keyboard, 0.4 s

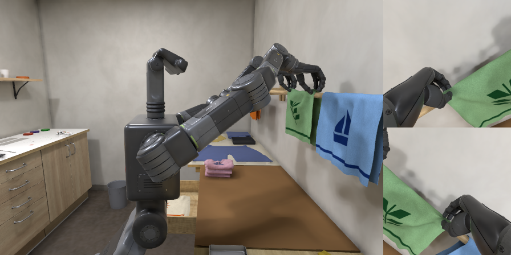R 497 21 951, 40 91 4, 91 -41 9, 6, tips 16 38 123, 21 59 125, 4 60 125, -12 57 122, -28 59 109. L 512 21 1206, 41 91 -2, -91 41 6, 3, tips 16 -42 122, 21 -59 125, 4 -60 125, -13 -59 121, -27 -58 109. Base. Camera 1390, 0 18 98, 100 1 0

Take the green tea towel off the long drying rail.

R> a1 r2 x6 thumb 0 1 0 index 0 -1 0 middle 0 -1 0 little 0 -2 0 L> a1 r2 x3 thumb -1 -1 0 index 0 2 0 middle 0 2 0 little 0 2 0
